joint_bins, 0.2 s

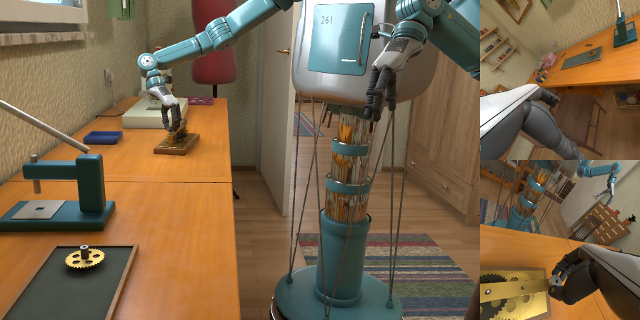R joints 34 49 -31 44 95 -85 -117, 386 -462 92, 0 0 -100, 0 100 0, 18, tips 15 30 124, 25 63 126, 6 64 124. L joints 7 39 -4 132 24 -94 36, 406 318 269, 0 0 -100, -98 -19 0, 96, tips 15 12 123, 21 -106 124, 4 -106 125. Torso joints 422. Base. Camera 1175 748 413, -65 -70 -29, -74 67 2

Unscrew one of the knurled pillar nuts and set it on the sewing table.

121 135 133 145 132 131 143 7 128 128 128 128 128 128 128 128 128 128 128 128 128 128 128 128 255 128 128 128 128 128 128 128 128 128 128 128 128 128
